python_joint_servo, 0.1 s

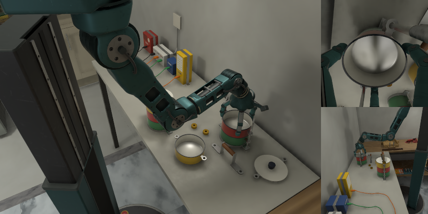R joints -37 21 82 -10 -64 -165, 480 280 97, 0 0 -100, -92 -40 0, 119, tips 0 -68 153, 59 34 154, -58 34 153. Torso joints 836. Base. Camera 231 -504 860, -7 75 -66, 100 6 -4
arm.servo_j([-0.645, 0.370, 1.423, -0.169, -1.114, -2.882])
arm.gripper.move(0.119)
arm.move_thumb(0.000, -0.068, 0.153)
arm.move_index(0.059, 0.034, 0.154)
arm.move_middle(-0.058, 0.034, 0.153)
torso.move(0.836)
base.move(0.000, 0.000, 0.000)

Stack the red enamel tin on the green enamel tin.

arm.servo_j([-0.645, 0.369, 1.422, -0.170, -1.110, -2.880])
arm.gripper.move(0.121)
arm.move_thumb(0.000, -0.070, 0.153)
arm.move_index(0.060, 0.035, 0.154)
arm.move_middle(-0.059, 0.035, 0.153)
